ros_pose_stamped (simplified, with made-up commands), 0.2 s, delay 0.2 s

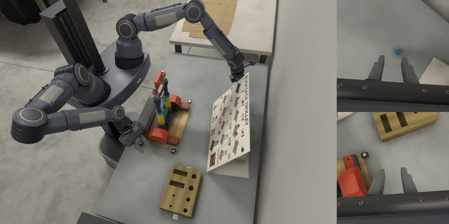R 410 -229 152, 48 0 -88, 0 -100 0, 31. L 625 401 62, 17 19 -97, 72 -70 0, 33. Base. Camera 855 -544 1095, -39 46 -80, 84 54 -10
right_pose: {position: {x: 0.4099, y: -0.2292, z: 0.1523}, orientation: {x: -0.969, y: -0.002, z: -0.247, w: 0.000}}
right_gripper: {position: 0.0309}
left_pose: {position: {x: 0.6248, y: 0.4005, z: 0.0620}, orientation: {x: -0.914, y: -0.385, z: -0.118, w: 0.052}}
left_gripper: {position: 0.0328}
base: {forward: 0.0000, left: 0.0000, turn_left: 0.000}

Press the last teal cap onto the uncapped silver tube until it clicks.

right_pose: {position: {x: 0.4098, y: -0.2289, z: 0.1524}, orientation: {x: -0.969, y: -0.002, z: -0.247, w: 0.000}}
left_pose: {position: {x: 0.6337, y: 0.3989, z: 0.0508}, orientation: {x: -0.915, y: -0.383, z: -0.121, w: 0.050}}
base: {forward: 0.0000, left: -0.0001, turn_left: 0.000}
